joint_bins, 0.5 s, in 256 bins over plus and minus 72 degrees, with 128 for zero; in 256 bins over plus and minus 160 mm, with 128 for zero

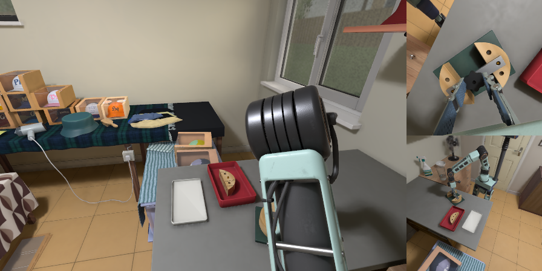R joints -17 34 -45 100 28 58 170, 504 -145 1054, 0 0 -100, 49 87 0, 42. Torso joints 436. Base. Camera 11 140 1602, 89 5 -46, 6 -100 0

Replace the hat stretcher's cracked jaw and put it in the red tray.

128 128 128 128 128 128 129 109 128 128 128 128
